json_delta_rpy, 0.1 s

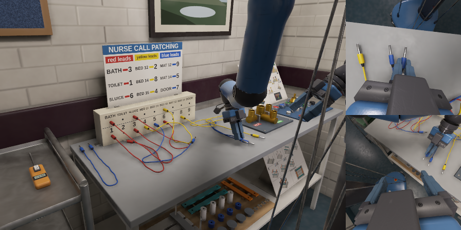R 284 34 992, -6 68 -73, 100 9 0, 94. L 426 209 817, -32 -27 -91, -65 76 0, 12. Base. Camera -560 358 1269, 93 14 -35, 15 -99 0

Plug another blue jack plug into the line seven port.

{"left": {"position": {"x": 0.6, "y": 0.1, "z": 3.8}, "grip": 0.00}}
